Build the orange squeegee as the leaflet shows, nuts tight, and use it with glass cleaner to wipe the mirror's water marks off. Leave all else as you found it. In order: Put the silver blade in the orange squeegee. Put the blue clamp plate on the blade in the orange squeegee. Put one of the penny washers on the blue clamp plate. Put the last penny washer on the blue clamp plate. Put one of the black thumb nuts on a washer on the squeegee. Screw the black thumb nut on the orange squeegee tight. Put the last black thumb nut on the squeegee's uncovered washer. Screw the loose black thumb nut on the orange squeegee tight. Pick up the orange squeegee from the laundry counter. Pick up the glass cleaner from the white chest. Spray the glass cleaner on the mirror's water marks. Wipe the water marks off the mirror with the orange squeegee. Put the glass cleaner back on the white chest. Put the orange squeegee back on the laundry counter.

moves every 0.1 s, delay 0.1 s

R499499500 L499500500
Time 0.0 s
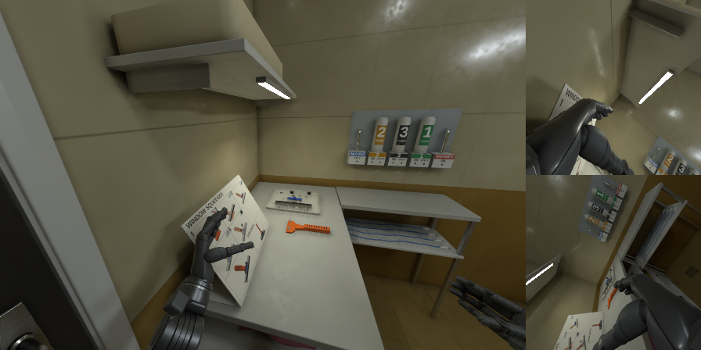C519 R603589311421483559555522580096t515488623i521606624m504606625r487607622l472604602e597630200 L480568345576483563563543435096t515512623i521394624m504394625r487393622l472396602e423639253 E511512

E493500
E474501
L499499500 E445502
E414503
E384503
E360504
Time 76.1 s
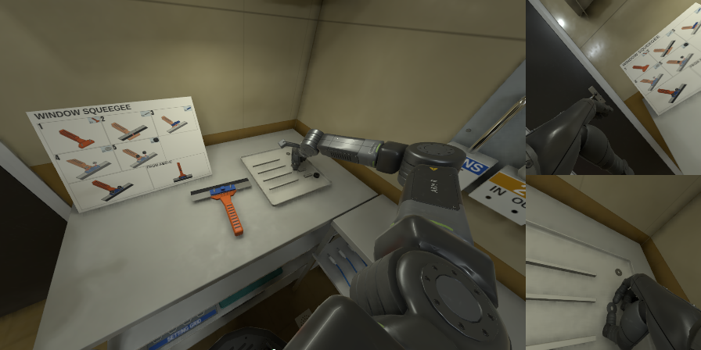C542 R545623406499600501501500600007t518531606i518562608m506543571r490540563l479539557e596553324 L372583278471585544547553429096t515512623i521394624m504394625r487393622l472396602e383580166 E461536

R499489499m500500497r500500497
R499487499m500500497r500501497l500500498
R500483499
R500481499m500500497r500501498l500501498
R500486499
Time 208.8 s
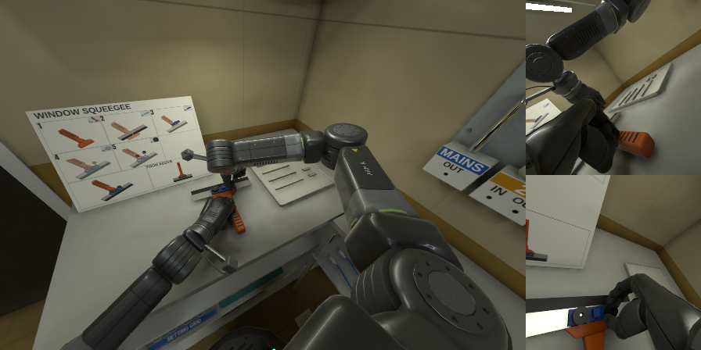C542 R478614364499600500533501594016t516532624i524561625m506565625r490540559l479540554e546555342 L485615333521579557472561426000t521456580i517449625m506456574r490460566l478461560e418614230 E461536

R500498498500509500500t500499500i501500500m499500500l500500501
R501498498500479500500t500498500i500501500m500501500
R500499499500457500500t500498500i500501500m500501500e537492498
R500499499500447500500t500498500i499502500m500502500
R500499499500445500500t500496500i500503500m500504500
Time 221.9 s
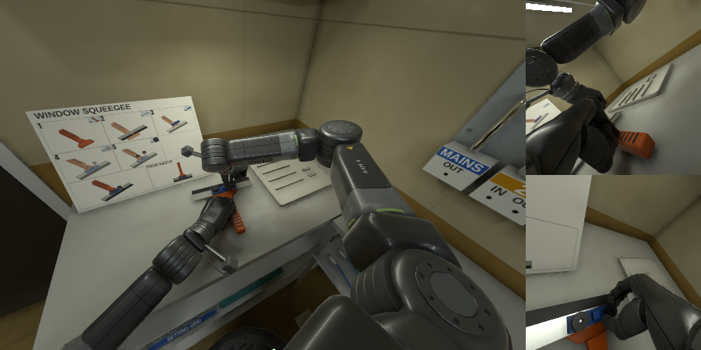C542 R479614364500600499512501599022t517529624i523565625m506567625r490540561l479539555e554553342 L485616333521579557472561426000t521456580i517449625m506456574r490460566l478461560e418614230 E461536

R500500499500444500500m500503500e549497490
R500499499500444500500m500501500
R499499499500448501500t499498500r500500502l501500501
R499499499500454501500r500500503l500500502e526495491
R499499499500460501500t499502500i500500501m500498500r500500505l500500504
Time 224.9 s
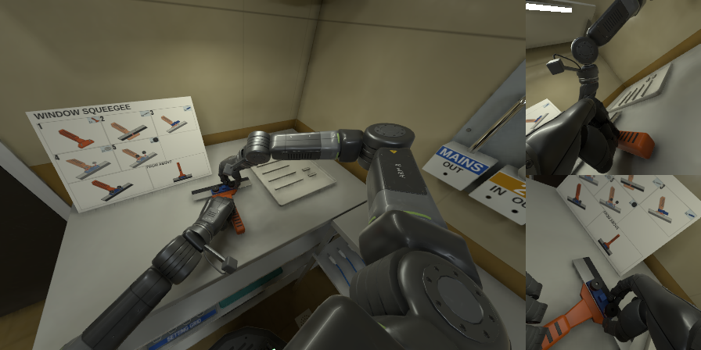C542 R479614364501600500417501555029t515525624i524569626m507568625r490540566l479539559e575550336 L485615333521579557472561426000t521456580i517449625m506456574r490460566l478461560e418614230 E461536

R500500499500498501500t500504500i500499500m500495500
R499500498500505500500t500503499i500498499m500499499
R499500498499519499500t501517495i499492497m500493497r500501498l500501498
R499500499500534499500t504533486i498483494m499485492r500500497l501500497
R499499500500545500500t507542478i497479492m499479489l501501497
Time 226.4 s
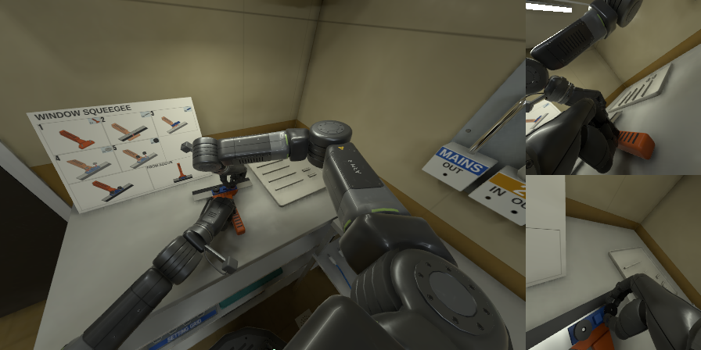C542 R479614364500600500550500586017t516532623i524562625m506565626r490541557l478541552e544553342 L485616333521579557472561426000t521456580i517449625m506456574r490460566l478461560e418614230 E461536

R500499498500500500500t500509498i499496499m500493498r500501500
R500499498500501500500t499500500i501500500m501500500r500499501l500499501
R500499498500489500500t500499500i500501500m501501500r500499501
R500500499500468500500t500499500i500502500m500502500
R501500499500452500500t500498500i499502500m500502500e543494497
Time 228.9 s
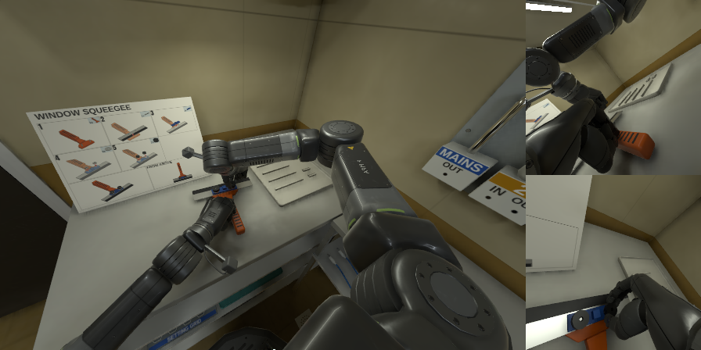C542 R480614364500600499543501590016t514532623i524563624m505564625r490540559l479539554e547553342 L485616333522579557472561426000t521456580i517449625m506456574r490460566l478461560e418614230 E461536

R500498499500502500500t501499500i500501500m501501500
R500499499500474500500t501499500i500502500m501501500
R500499499500454500500t500498500i500502500m500501500
R500499499500446500500i500502500m500502500e549495494
R500499499500445500500t499498499i500502500m500503499
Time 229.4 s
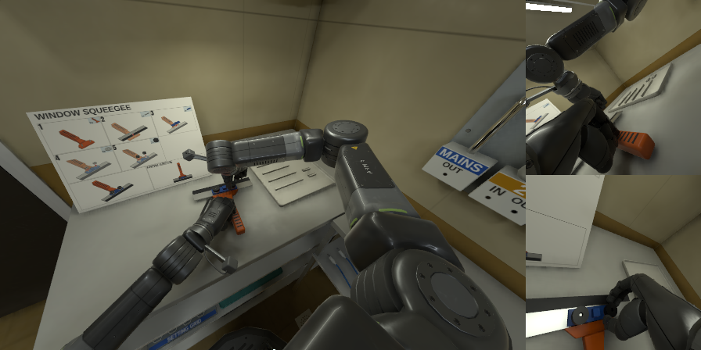C542 R479614364500600499509501600022t516529624i524565625m506567625r490540561l479540556e553552342 L485616333521579557472561426000t521456580i517449625m506456574r490460566l478461560e418614230 E461536

R500499499500445501500t499498499
R500499499500447501500m500501500e541498488
R500499499500452501500
R499499500500457501500t500498502i500501501m500501501r500500504l500499503e518494493
R499499500500469501500t500501501i500497500m500496500r500500505l500499504
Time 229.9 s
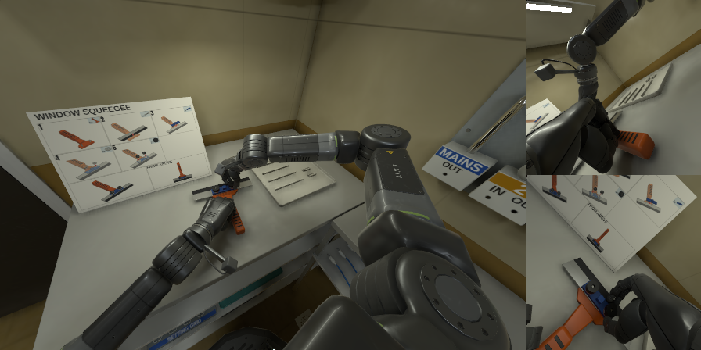C542 R480614364501600500427501568027t515526623i524567625m506569625r490540561l479539556e573551337 L485616333521579557472561426000t521456580i517449625m506456574r490460566l478461560e417614230 E461536

R499498501500484501500t500502501i500496500m500495500
Rt500505500i500495500m500495500
R500500499500502500500t500499500i500495500m500495500
R500501498500514499500t501511497i499495498m500496498r500500499l500501499
R499500498500529499500t503527490i498489496m499489495r500500497l500501498
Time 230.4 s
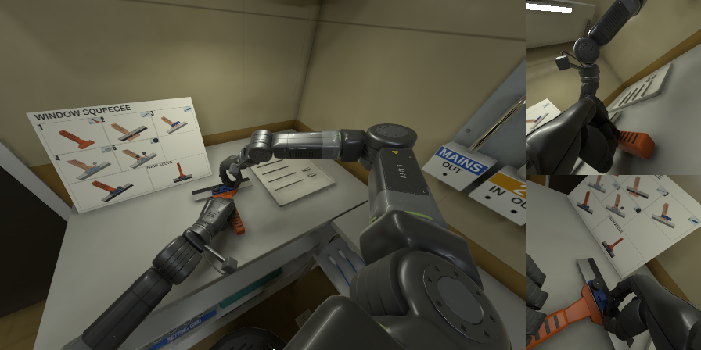C542 R479614364500600500416500554022t515527624i524563625m506564625r490540566l479539560e575550336 L485616333521579557472561426000t521456580i517449625m506456574r490460566l478461560e417614230 E461536

R499500499500540500500t505539482i497483493m499483491l501500497
R499499500500547500500t506540480i497481492m499480490r500500497l501501497
R499498500500552500500m499480489r500500497
R499499500501554500500t506540480i497479491m499478489r500500497l500500498e456501511
R499498500501555499500t506537482i497479492m500479490r500500497l500500498
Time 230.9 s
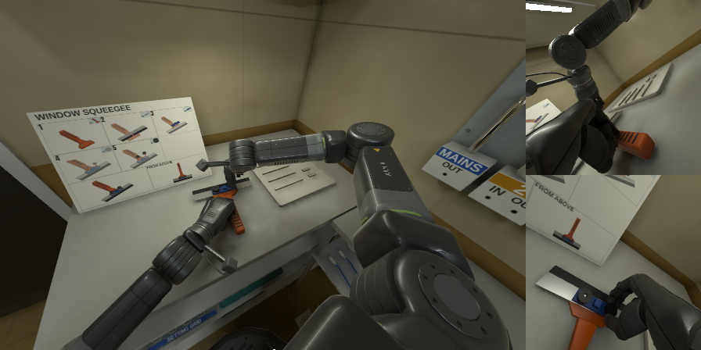C542 R479615364499600499486501599015t515532623i524562624m502562624r491540561l479540555e561551340 L485616333521579557472561426000t521456580i517449625m506456574r490460566l478461560e418614230 E461536

R500498500501555499500t504533485i497482493m503483492r500500497l500500498
R500498500501549499500t501521492i497490496m504488495r500500498e456504504
R500498499500531499500t499506498i498497499m501496498r500500501l500500501
R500498499500508499500t499499500i499501500m498499499
R500499499500479500500t499498500i499501500m499500499
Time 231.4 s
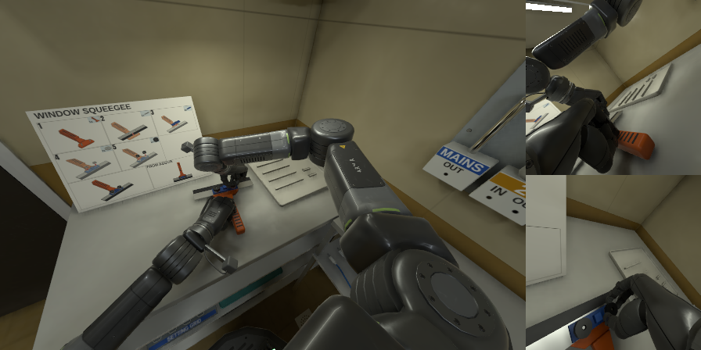C542 R480614364500600500550500587015t517532623i525562625m502564625r491540559l479540554e545552342 L485615333522579557472561426000t521456580i517449625m506456574r490460566l478461560e418614230 E461536

R500499499500457500500t499497500i500502500m499501499
R501499499500446500500t499497500i500502500m500502500e548494494 Li501503498
R500499499500445500500t499496500i500504500m499503500
R500499499500444501500i500503500
R500500498500446501500i500501500m500500499
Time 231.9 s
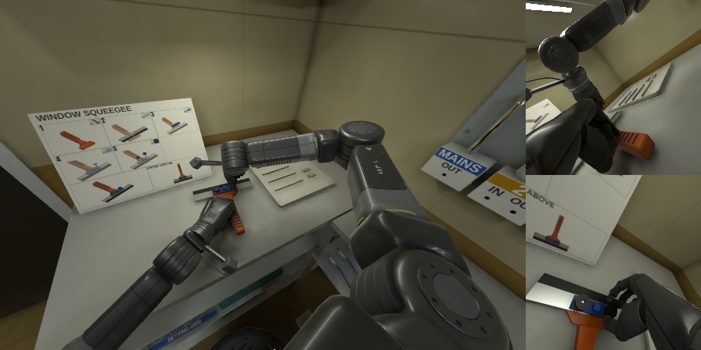C542 R479615364501600499466501594025t516527623i525567625m500567624r491540560l479540555e566552339 L485616333521579557472561426000t521456580i517449625m506456574r490460566l478461560e418614230 E461536

R499499499500450501500t499498500i500501500m502500500r500500502l500500502e532496490
R499499499500455501500i499501500m504501501l501499502
R499498500500465501500t499503501i499497501m506499502r499500505l500499504
R499498500500480501500t500503501i499501500e507497497 Li500503498
Ri500501500m503496500
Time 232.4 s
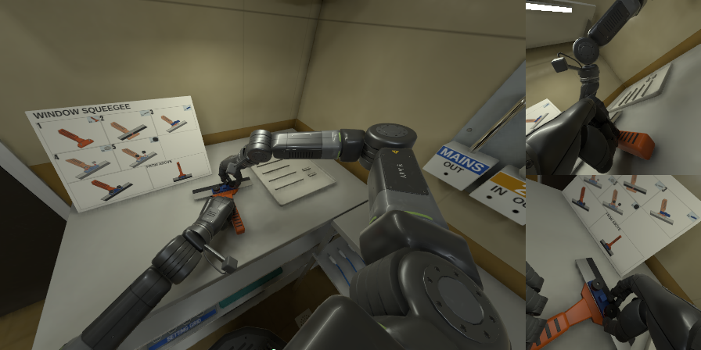C542 R480614364500600500414500552026t515526624i524568626m506566626r490540565l478539559e576550335 L485615333521579557472561426000t521456580i517449625m506456574r490460566l478461560e418614230 E461536

R499499498500501500500t500503499i500496499m501499499
R500500499500511500500t501517495i499488498m500493497r500501499l501500499
R500500499500526500500t503530489i498481495m499487494r500500497l501501497
R499500499500538500500t504536484i498481493m499483492
R498499500501546500500t505537482i498484494m499480491r500500497
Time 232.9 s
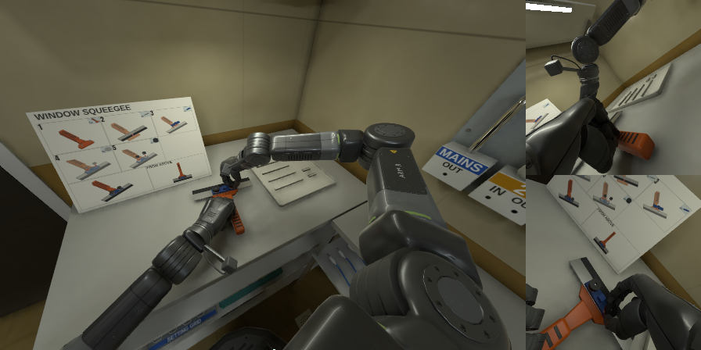C542 R480614364500600499434501575017t514531623i524562625m506564624r490540563l479540557e573550337 L485616333521579557472561426000t521456580i517449625m506456574r490460566l478461560e417614230 E461536

R498499500501551500500t506540479i497482493m499478489r500500497l501500498
R499498500501554500500t507539479m498479489l500500498
R499498500500555499500t507536482i497485494m497480490r500500497l500500498e451500510
R499498500500555499500t507532485i497487495m497484493r500501497l500500498
R499498500501552499500t505528488i497487495l500501498
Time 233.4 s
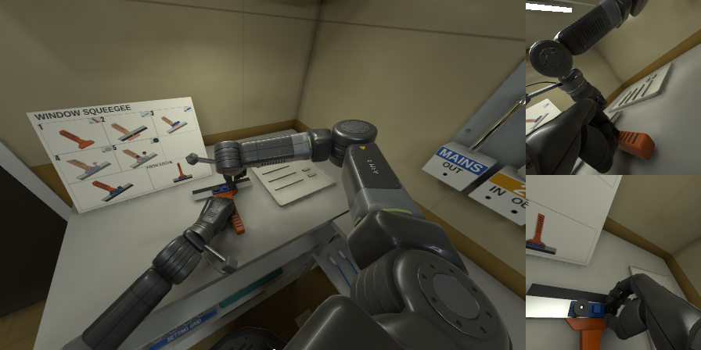C542 R480615364500600499511501599016t515532623i525562625m504563624r490540560l478540554e557552341 L485616333521579557472561426000t521456580i517449625m506456574r490460566l478461560e418614230 E461536

R499498499501535499500t503525489i497489496m500486494r500501498l500501498e468503502
R500498499500515499500t503523490m501487494r500501498l500501498
R500498499500504500500t502520493i498490497m501488495
Rt501515496i499493498m501491497r500501499l500501499
Rt501517494i498492497m500490496r500501499
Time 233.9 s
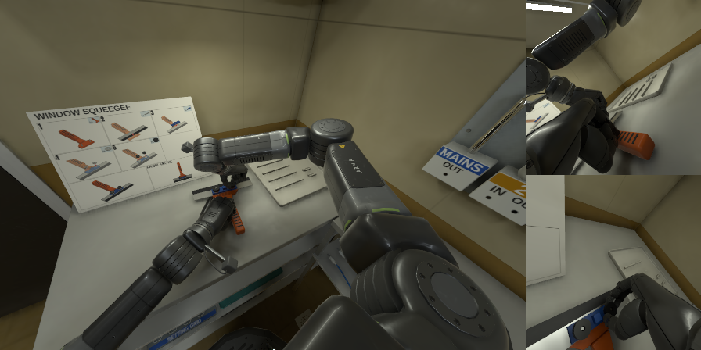C542 R480614364500600500550500586018t516531624i524563625m506564625r490542556l478542551e544552342 L485616333521579557472561426000t521456580i517450625m506456574r490460566l478461560e418614230 E461536

Rt501514496i499494498m500492497
Rt500505498i499497499m500497498 Li500502499
R500498499500499500500t500499500i501500500m500500499r500499501l500499500 Li500502499
R500499499500482500500t500499500i500501500m500501500 Li500502499
R500499500500461500500t500498500i500502500m500501500 Li500502499
R500499499500448500500t500498500i499502500m500502500e546494495 Li500502499
R500499499500445500500t500497500i500504500m500504500 Li500502499
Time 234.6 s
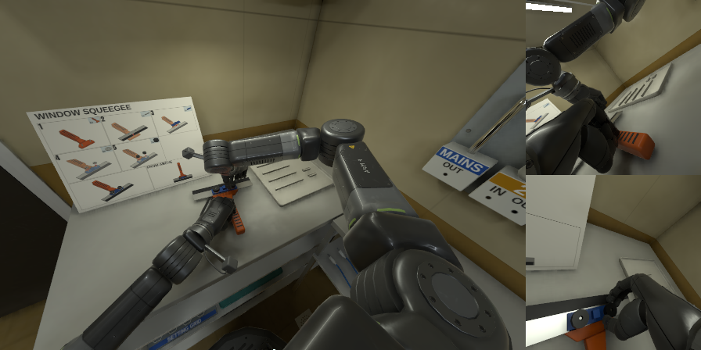C542 R480614364500600499517501599023t516528624i524565625m506566625r490541557l478541551e551552342 L485616333521579557472561426000t521456580i517449625m506456574r490460566l478461560e418614230 E461536

R500499499500445501500t500497500i500502500m500503500 Li500502499
R500500499500446501500m500501500r500500502l501500501 Li500502499
R500499499500450501500t499498500i500501500l501498503e532496490
R500499500500455500500r500499506l501499505
R499498500500463501500t499503501i500497501m500498501r500499508l501499507
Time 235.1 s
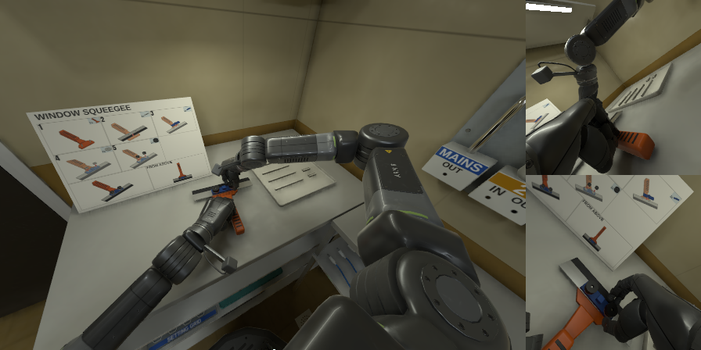C542 R480614364501600500431501572029t516525624i524568625m506569625r490541559l478540553e572550337 L485615333521579557472561426000t521456580i517449625m506456574r490460566l478461560e418613230 E461536

R499498501500478501500m500496501
Rt500504500i500501500
R499500499500500500500m500495500
R499500498500508500500t500508498i499493498m500497498
R500500498500522500500t502522493i498485497m500491496r500500498l500500498
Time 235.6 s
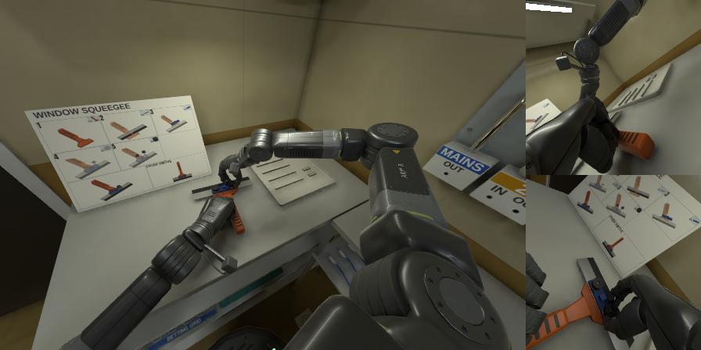C542 R480614364500600500415500552024t515527624i524569625m506564626r490540566l479539559e576549336 L485615333521579557472561426000t521456580i517449625m506456574r490460566l478461560e418614230 E461536

R499499499500536500500t504536485i497479494m499485492r500500497
R499499500500545500500t507543477i497479492m499478489l501500497
R499499500500551500500t507541478r500500497e468499510
R499498500501554500500t507540479r500500497l501501498
R498498499501555499500t507538481i497481493m495481491r500500497l500500498
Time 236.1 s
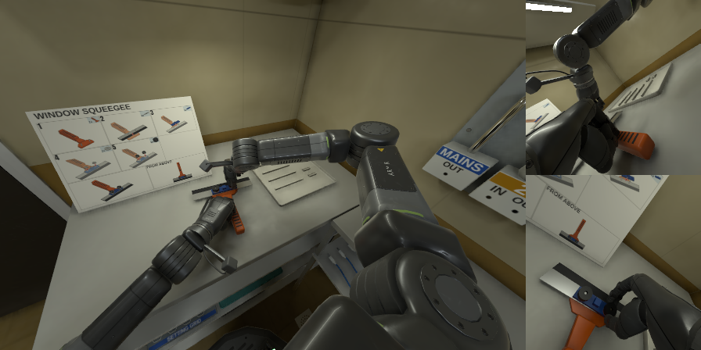C542 R479615364499600499479501598017t514531624i524562625m511564625r490540562l479540556e563551340 L484616333521579557472561426000t521456580i517450625m506456574r490460566l478461560e417614230 E461536

R499498499500554499500t506534484i498485494m494483492r500500497l500500498e449502508 Li500502499
R499498500500553499500t506528489i498488496m496486494r500500497l500500498
R500498500501540499500t505522492i498490497m499489496l500501498
R500498499501519499500t504514495i498494498m500492497r500501497l500501498
Rt504513496m500491497l500501498
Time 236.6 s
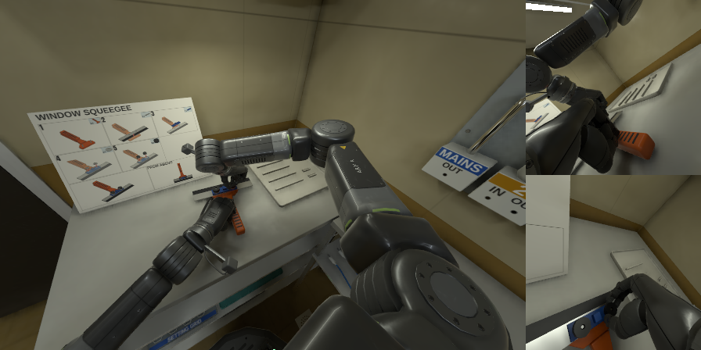C542 R480615364500600500549500587017t515531624i524563625m506564625r491540558l479540553e546553342 L485616333522579557472561426000t521456580i517449625m506456574r490460566l478461560e418614230 E461536

Rt503512497m500492497
Rt502515496i499492498m500491497r499501499
R499499499500501500500t501507498i500497499m500496498 L498509499
R499499498500502500500t500500499i500501500m500501500r500500501l500500501 L498510499i500502499
R499500498t500499500m500501500 L498512499
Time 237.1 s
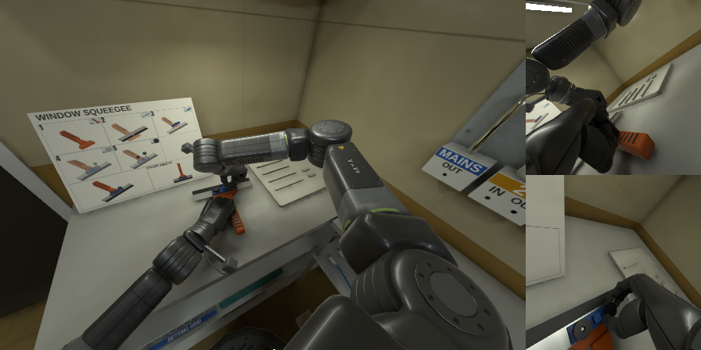C542 R479615364500600500551500586020t516530624i524564625m506565625r490541556l478541551e544553342 L485616333521579557472561426000t521456580i517449625m506456574r490460566l478461560e418614230 E461536

R499500499500498500500t500499500i500502500m499502500 L498513499
R500500499500483500500t500498500i500502500m499502500e513495500
R500500499500463500500t500496500i500504500m500504500 L498513500
R500499500500451500500t500495500i499504500m500504500r500500503l500500502
R500499500499447500500i500502500m501503500r500500504l500500503e549496493
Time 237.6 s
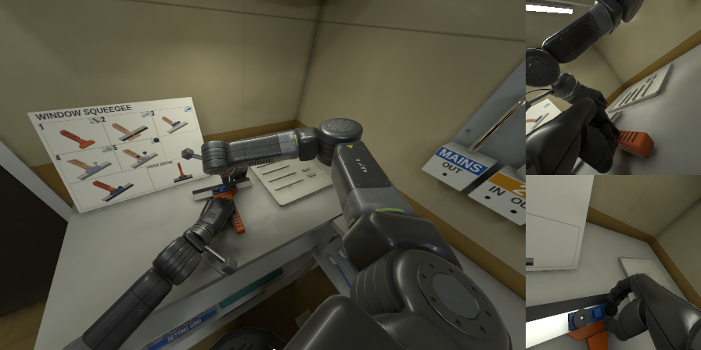C542 R479615364500600500520500598027t515527624i524568625m506569625r491541558l478541552e550552342 L485616333522579558472562427000t521456580i517448626m506456574r490460566l478461560e418614230 E461536

R501499500499446500500m501500500r500499503l500499504 Li500504498
R500499500500446501500r500500502l500500503
R500500500500450501500m500499500r500500502l501498503
R500499501500455501500l501499503e526494491
R500499501500462501500t500502501i500496500m500496500r499500504l501499503
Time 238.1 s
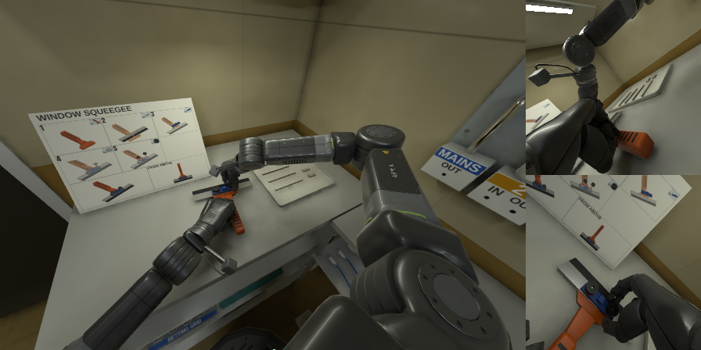C542 R479615364501600500428501570031t515524624i524570625m506570625r491540563l479539558e573551337 L484616333522579558472562427000t521456580i517448626m506456574r490460566l478461560e418614230 E461536

R499499501500476501500t500508501i500491500m500491500l500500502 Li501504498
R499499500500490501500t500511500i500499500m500488500 Li501505498
R499500499499498500500t500504499i499496499m500499499
R499500498499501500500t501519493i498489496m499494496r500500498l500500498
Rt503534484i497479493m499486491r500500497
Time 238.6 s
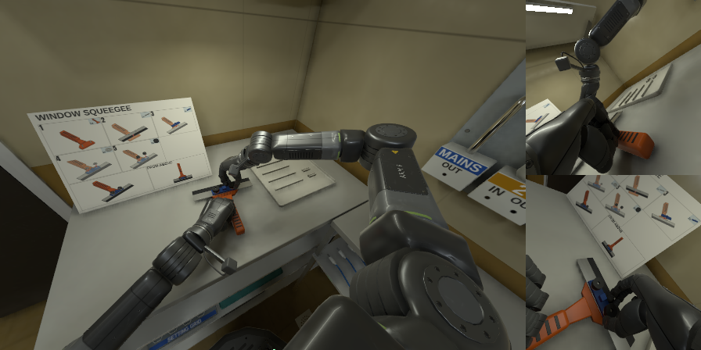C542 R479615364500600500415500553022t516529624i523567625m506564625r490540565l478539560e575550336 L484616333522579558472562427000t521456580i517449625m506456574r490460566l478461560e418614230 E461536

R499500499500499500500t505541477i498477491m499481489l501500497
R499499500500500500500t505539479i498483493m499480489r500500497l501501497
R499499500500505499500t503536482i498483494m499479490r500500497
R499499499500521499500t502540479i497481493m499478489l501500498e496508502
R499499500500536499500t501536481i498483494m500479490r500501497l500500498e489514505
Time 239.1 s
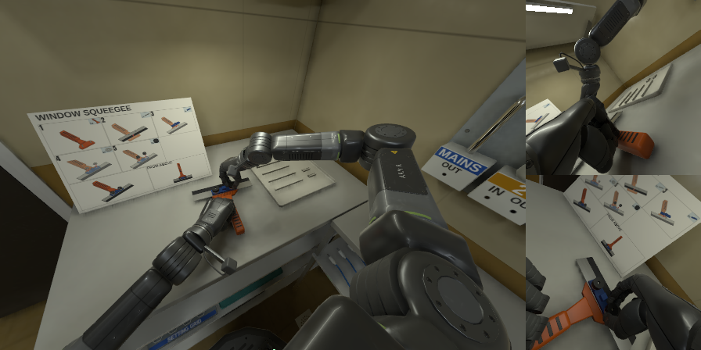C542 R479615364500600500418500557015t518532623i523562624m505564624r490540561l479540556e575550336 L484616333522579558472562427000t521456580i517449625m506456574r490460566l478461560e418614230 E461536

R500499501500547500500t501529487i499489496m500482492l500500498 Li501505498
R500499501500552500500t502532485i499487495m499480491r500501497l500500498
R500499500500556500500t503530486i498489496m498481491r500501497l500501498
R499499500500557499500t503528488i498491497m498481492l500501498e449499511
R499499499501543499500t505530487i498490497m499479491
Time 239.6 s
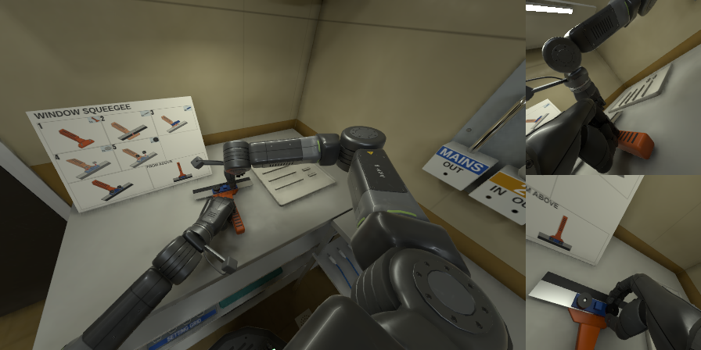C542 R479614364499600499492501600016t513533623i524561624m506566625r490541557l478541552e563555340 L485615333522579558472562427000t521456580i517449625m506456574r490460566l478461560e418614230 E461536

R500498499501521499500t507534484i498487496m499477489r500501499l500501499e479495503
Rt509537481i497485494m499474486r500502499
Rt509539479m500473485 Li500506498
Rm503473485
Rt507538480i498485494m502471485
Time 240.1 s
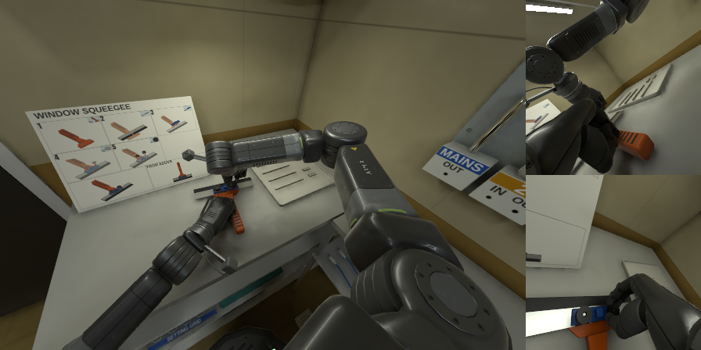C542 R479614364500600501520499598014t514534623i523559624m504566626r490543555l478542551e553553342 L485615333522579558472562427000t521456580i517449625m506456574r490460566l478461560e418614230 E461536

R501499498t503520493i499492498m500485495
R502499499499498500500t499500500i500499500m498500500
R504499499499499500500t499499500i499501500m498501500 Li501506497
R505500499499503500500t499499499i499501499m499501499
R505500500t500499499i499501499m499501499 Li501507497
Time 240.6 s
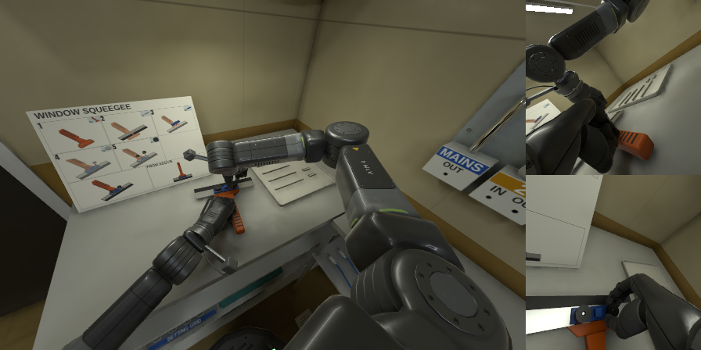C542 R480614364499600501520499598018t514532624i524561625m503568626r490543555l478542551e554553342 L485615333522579558472562427000t521456580i517449625m506456574r490460566l478461560e418614230 E461536

R502500500499500499500t500497499i499502499m499502499
R502500499499487499500t500492501i500506501m501505500r500497503l500500502
R501501499499470500500t501492501i500507501m502503500r500499503l501498505 Li501507497
R501500500499459500500t501495501i500507501m503500500r500498507l501497505e539496492 Li501507497
R500500500500456500500t501499501i500503500m502498500r500499504l501498505 L497513500i501507497
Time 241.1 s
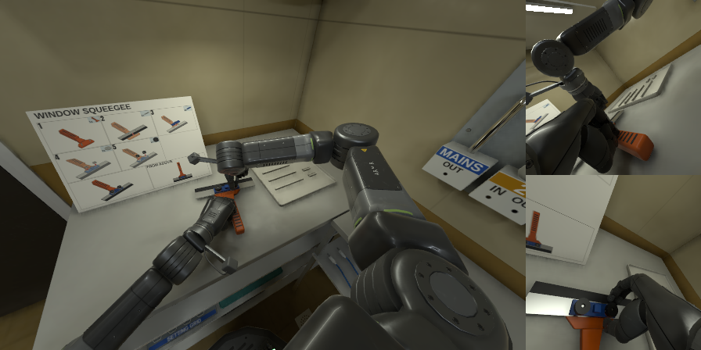C542 R481614364500600500496500600032t514524624i523569625m504572626r490542558l478541554e559553341 L485615333522579558472562427000t521456580i517449625m506456574r490460566l478461560e418614230 E461536

R499499500500455500500r500500502l500500503 Li501507497
R500501499500454500500m501499500r500500505l500500503
R499499500500465501500t500506500i500494500m501494500
R500499500500482501500t500511500i500489500m500489500
Rt500511500i500489500m500488500
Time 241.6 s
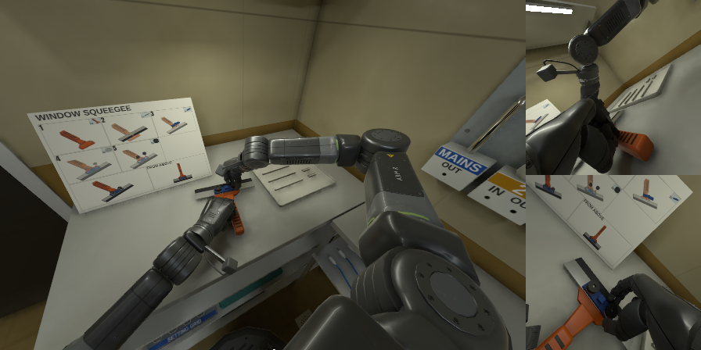C542 R481615364500600500431500573023t515528625i523565625m506566626r490541566l478539559e575553336 L485616333522579558472562427000t521456580i517449625m506456574r490460566l478461560e418614230 E461536

Rt501505498i500499499m500497498r500500499
Rt502523491i499494497m499490494r500500497l501500498
Rt505538481i498486493m499482489
Rt505542477i497482492m499478488r500500497l501500497
R498499501500501500500t505542478i497482493m499476488r500500497
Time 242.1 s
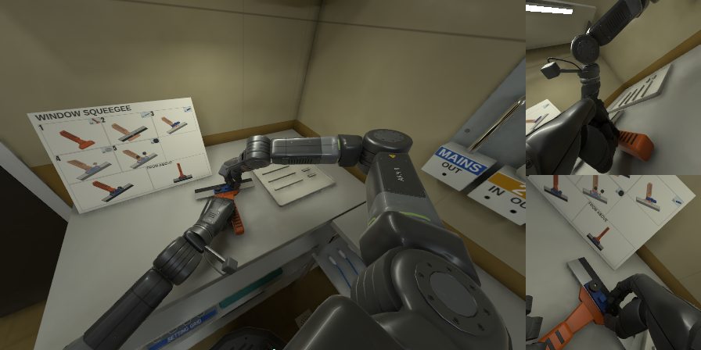C542 R481615364500600500431500572016t516532624i523561624m508565625r490541563l479539557e575553336 L485616333522578558472562427000t521456580i517449625m506456574r490460566l478461560e418614230 E461536

R498499501500512500500l501500497e494497503
R499499501500529500500t505542477r500500497
R499499502500541500500l500500498 Li501507497
R499499502500545500500r499500497l500500498
R500499502501545499500e462499510
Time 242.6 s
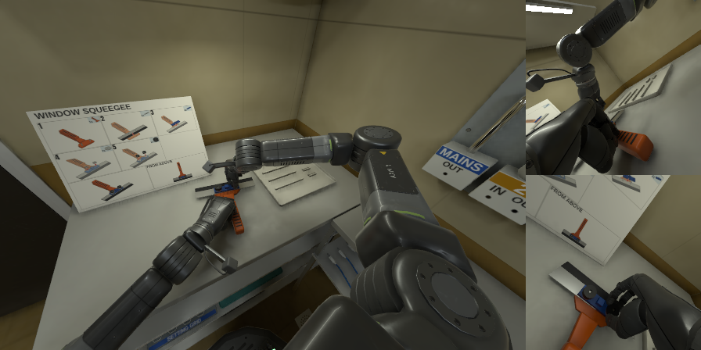C542 R481614364499600499466501594014t511533623i523559624m499563625r491540560l479539554e570553338 L485615333522578558472562427000t521456580i517449625m506456574r490460566l478461560e418614230 E461536

R500499501501544499500t510541477m506476487r500501497l500501498 Li501507497
R499498500501534499500 Li501507497
R500499499500518499500t509539478i499491496m505472485
R500499499
Rt503534480i499493497m500466482r499501499l500501499 Li501507497
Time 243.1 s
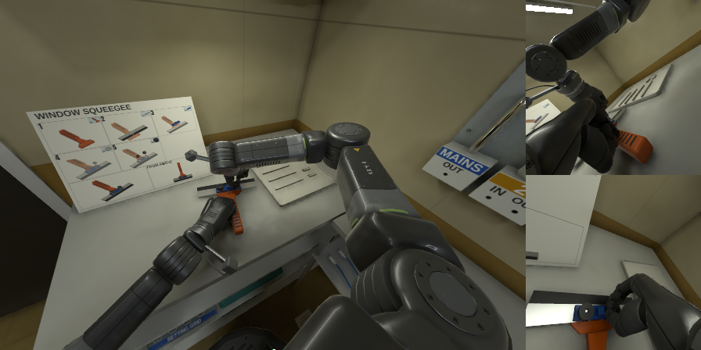C542 R481615364500600500519500598005t518540621i522551621m504568626r491541557l479540552e555554342 L485616333522578558472562427000t521456580i517449625m506456574r490460566l478461560e418614230 E461536

Rt501532483m501469484 Li501507497
R502499499499499500500t500516493i499497499m501483494 Li501507497
R504499499499497500500t500500499i500501500m499500500r501499501l500499501 Li501507497
R506500499500499501500t500499500i500501500m499501500 Li501507497
R507500500500503500500t500499500i500502500m499501500
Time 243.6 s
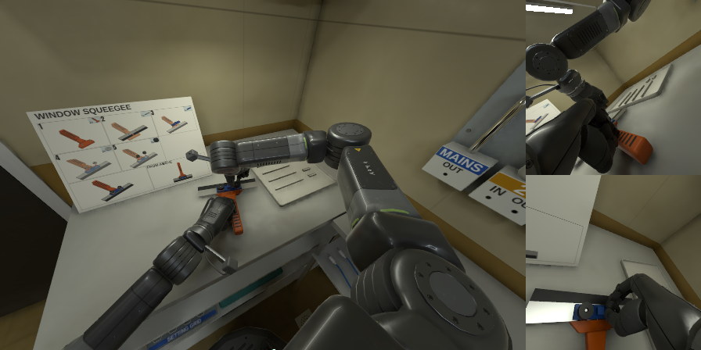C542 R482614365500600500518500598008t518538622i522552622m505569627r490541557l478541552e555554342 L485616333522578558472562427000t521456580i517449625m506456574r490460566l478461560e418614230 E461536

R506500500t500499500i500502500m500501500
R503500500499500500500t500497500i500503500m500503499
R501500500499488500500t498488501i501512502m501506499r499500503l501499502
R501500499500473500500t497485502i501517503m502504499r499499504l501499505e525496495
R501501499500462500500t497486502i501518503m502500499r500498504
